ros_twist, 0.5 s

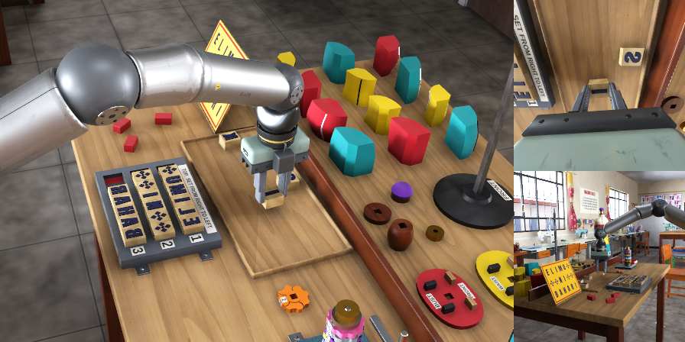R 674 99 829, 0 0 -100, 100 9 0, 35. Base. Camera 277 -789 1643, 30 73 -62, 94 -34 5

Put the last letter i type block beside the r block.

twist: {linear: {x: -0.137, y: 0.070, z: 0.058}, angular: {x: 0.01, y: -0.05, z: -0.04}}
gripper: {position: 0.026}
cmd_vel: {linear: {x: 0.000, y: 0.000}, angular: {z: 0.000}}
